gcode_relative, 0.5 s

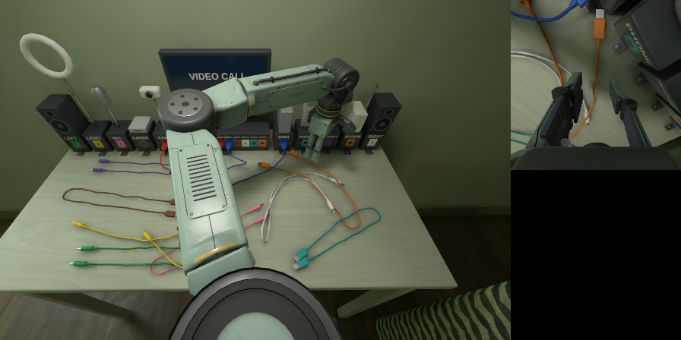R 741 -195 75, 2 1 -100, 79 -61 1, 38. Base. Head 0 50. Camera 233 0 573, 65 0 -76, 0 -100 0

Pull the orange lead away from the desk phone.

G91 G1 X2.9 Y2.6 Z-36.9 A-0.2 B1.3 C-7.0 S13.7
